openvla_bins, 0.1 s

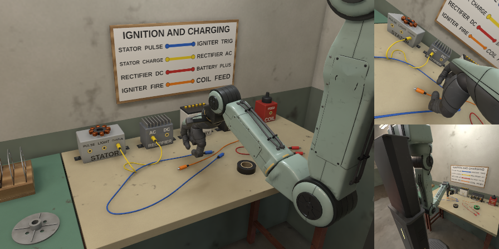R 15 92 1016, -7 90 43, -43 -41 80, 12, tips 23 35 129, 23 78 131, 8 53 90, -13 48 79. Base. Camera 562, 1 -91 -42

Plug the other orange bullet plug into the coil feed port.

127 130 128 129 126 127 26 128 128 128 128 128 128 128 128 128 128 128 128 128 128 128
